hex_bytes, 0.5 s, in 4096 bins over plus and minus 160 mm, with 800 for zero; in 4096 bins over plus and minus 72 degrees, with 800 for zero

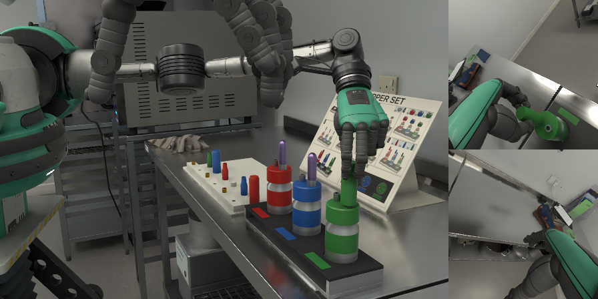R -29 28 287, -1 100 0, 99 1 -13, 96, tips 15 -12 123, 21 106 124, 4 106 125, -13 107 122, -28 104 102. L 205 217 695, 1 100 -1, 7 1 100, 18, tips 15 -30 124, 24 -63 125, 6 -64 125, -11 -43 56, -22 -41 51. Base. Camera 426, -1 25 97, 100 3 0

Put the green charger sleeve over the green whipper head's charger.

8008008008008008000008008008008008008008008008008008008008008008007FF8017E07F78007A4C877E694587281D7538397FE76983E800800800800800800800800800
